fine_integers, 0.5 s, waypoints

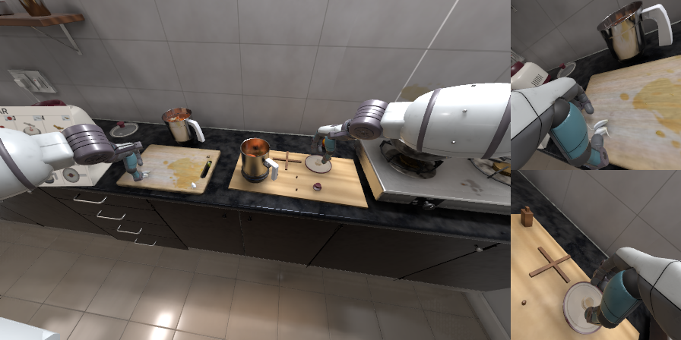R 784 -164 74, -1 0 -100, 94 35 0, 46, tips 21 25 153, 34 91 154, 9 91 155. L 590 545 48, 0 -1 -100, -82 -58 0, 29, tips 24 -24 133, 25 -92 135, 8 -54 93. Base. Head 10 47. Camera 213 14 547, 67 12 -73, 17 -99 0
78438,-16364,7416,-17911,-25742,23,4580,2108,2502,15342,3384,9118,15437,883,9127,15453,59038,54493,4781,27848,-14455,75,2889,2390,-2398,13324,2463,-9222,13524,824,-5431,9317,0,0,0,1730,8182

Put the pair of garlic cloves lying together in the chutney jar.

78391,-16367,7463,-17912,-25743,15,4647,2119,2481,15344,3382,9124,15434,884,9122,15457,58928,54418,1487,27863,-14481,87,2946,2394,-2374,13323,2461,-9227,13518,801,-5475,9303,-19,-1,3,1726,8173
